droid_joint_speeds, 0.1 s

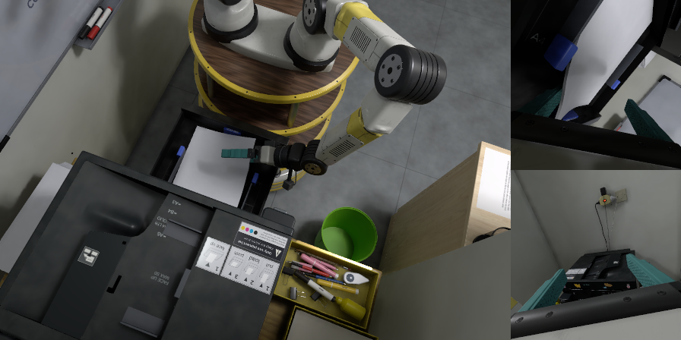R joints 24 -47 -16 139 69 54 86, 368 -221 633, 93 34 -12, 34 -94 -4, 110. L joints 33 51 16 128 64 37 -59, 454 39 91, 5 -83 -55, 41 -48 78, 110. Camera 921 200 1204, -37 -8 -93, -34 94 6

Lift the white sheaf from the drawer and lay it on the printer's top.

[0.00, 0.00, 0.00, 0.00, 0.00, 0.00, 0.00, 0.00, 0.21, 0.05, 0.19, 0.14, 0.27, -0.17, -0.43, 0.00]
